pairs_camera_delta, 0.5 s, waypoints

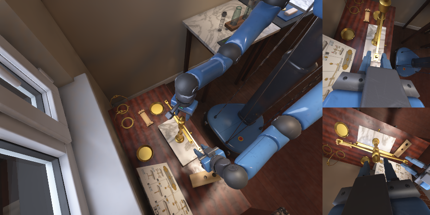R 97 32 717, 7 48 88, 85 43 -30, 42. L 178 195 737, -29 -14 95, 86 -47 19, 30. Base. Camera 1054, -6 -48 -88

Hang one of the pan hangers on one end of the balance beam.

R: position x=-13 y=-9 z=-3 rotation rx=-0.6 ry=-2.8 rz=-3.0 | L: position x=+3 y=+0 z=-16 rotation rx=-0.2 ry=-0.2 rz=-0.4 grip=+3 | base forward=+0 left=+0 turn_left=+0.0
